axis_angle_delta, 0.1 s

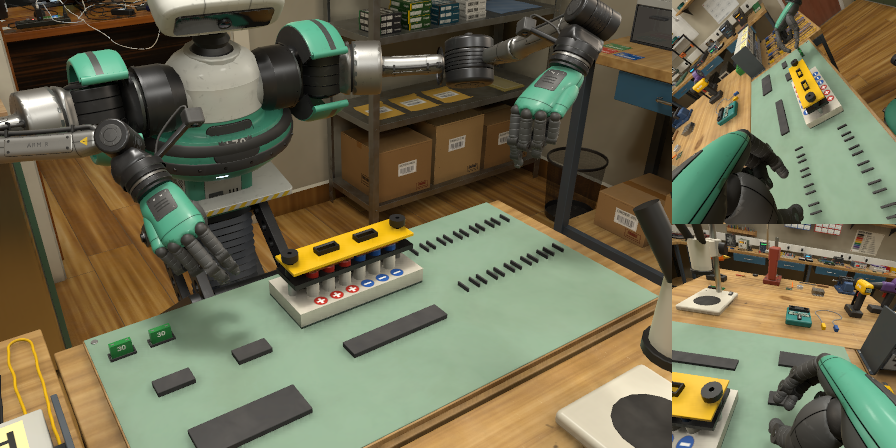R 463 -153 990, 17 46 -87, 98 -20 9, 16, tips 15 33 123, 23 64 125, 6 64 124, -10 40 66, -21 39 59. L 528 334 1063, 0 0 -100, -20 98 0, 19, tips 15 -23 124, 15 -70 125, 6 -43 75, -10 -40 66, -21 -39 60. Base. Camera 1207 -392 1475, -76 43 -49, 50 87 -3

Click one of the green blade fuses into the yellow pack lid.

right position: -0.2 -1.5 -0.8; rotation: -0.93 0.07 0.37 5.4; gripper: 0.3; thumb: 0.0 -0.1 0.0; index: 0.1 0.0 0.0; middle: 0.0 -0.1 0.0; ring: 0.0 0.0 0.1; little: 0.0 0.0 0.1
left position: 0.0 0.0 0.0; gripper: 1.9; thumb: 0.0 0.0 0.0; index: 0.0 -0.1 0.0; middle: 0.0 0.0 0.0; ring: 0.0 0.0 0.0; little: 0.0 0.0 -0.1
base: 0.0 0.0 0.0
